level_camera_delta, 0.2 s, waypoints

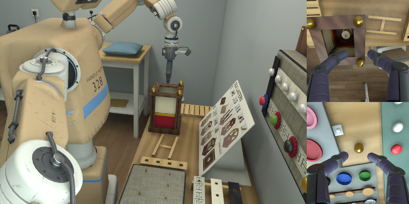R -41 607 63, -1 100 1, 39 0 92, 36, tips 0 -27 146, 0 26 147. L 83 383 1051, 0 100 1, -16 1 -99, 37, tips 0 27 146, 0 -26 146. Base. Camera 668, 1 43 90, 100 -3 0

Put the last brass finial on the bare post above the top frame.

R502510499499500499499t500500500i500500500 L500500500500500500501t500500500i500500500 B500500500
